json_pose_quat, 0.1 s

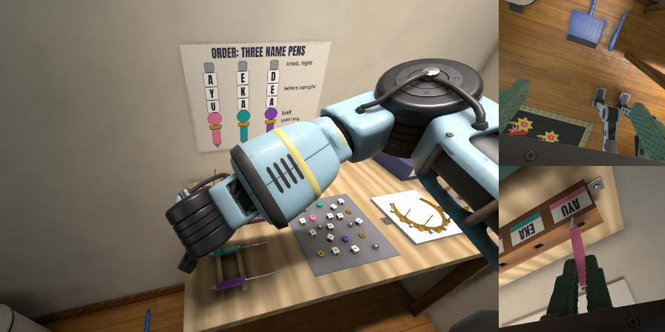R 555 -42 116, 74 -10 -67, 28 94 17, 10. L 489 381 246, 0 0 -100, 0 -100 0, 110. Base. Head -18 36. Camera 222 -27 465, 77 -25 -59, -31 -95 0
{"right": {"position": [0.555, -0.042, 0.116], "rotation": [0.408, 0.165, 0.898, 0.017], "gripper": 0.010}, "left": {"position": [0.489, 0.381, 0.246], "rotation": [0.000, -1.000, 0.000, -0.001], "gripper": 0.110}, "base": [0.000, 0.000, 0.000], "head": [-0.315, 0.630]}

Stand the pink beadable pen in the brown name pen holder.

{"right": {"position": [0.568, -0.036, 0.125], "rotation": [0.473, 0.074, 0.878, -0.014], "gripper": 0.000}, "left": {"position": [0.489, 0.381, 0.245]}}
